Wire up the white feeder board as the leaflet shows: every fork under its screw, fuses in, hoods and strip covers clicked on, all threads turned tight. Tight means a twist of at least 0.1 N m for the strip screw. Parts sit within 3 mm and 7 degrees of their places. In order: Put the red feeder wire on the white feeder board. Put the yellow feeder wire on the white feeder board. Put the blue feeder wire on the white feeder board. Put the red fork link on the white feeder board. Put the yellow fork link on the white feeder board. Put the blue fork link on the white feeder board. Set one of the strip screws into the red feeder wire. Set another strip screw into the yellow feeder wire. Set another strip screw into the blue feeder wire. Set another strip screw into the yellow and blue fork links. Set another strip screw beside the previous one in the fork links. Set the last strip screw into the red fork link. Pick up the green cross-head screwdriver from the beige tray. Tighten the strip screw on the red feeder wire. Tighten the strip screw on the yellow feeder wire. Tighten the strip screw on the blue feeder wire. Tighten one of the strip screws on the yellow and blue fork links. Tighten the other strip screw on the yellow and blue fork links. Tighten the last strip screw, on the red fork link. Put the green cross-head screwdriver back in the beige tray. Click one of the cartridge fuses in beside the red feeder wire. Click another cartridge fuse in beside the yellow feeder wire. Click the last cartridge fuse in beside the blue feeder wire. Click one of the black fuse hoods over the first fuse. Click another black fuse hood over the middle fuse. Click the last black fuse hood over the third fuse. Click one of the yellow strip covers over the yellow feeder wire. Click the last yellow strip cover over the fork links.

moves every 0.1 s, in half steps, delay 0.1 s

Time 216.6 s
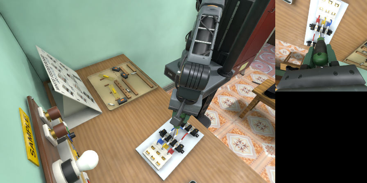C546 R543621331500600498403500522031e571542407

R497500500502378501500
R498498499500376500500
R497498498498378499500
R497498498500378500500
R498502499499386502500
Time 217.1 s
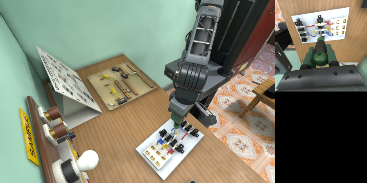C546 R542621331501600499438500422031e570542406

R500508500500426500500
R500512500500480500500
R500510500500544500500
R500504503500590500500
R502502504500612500500
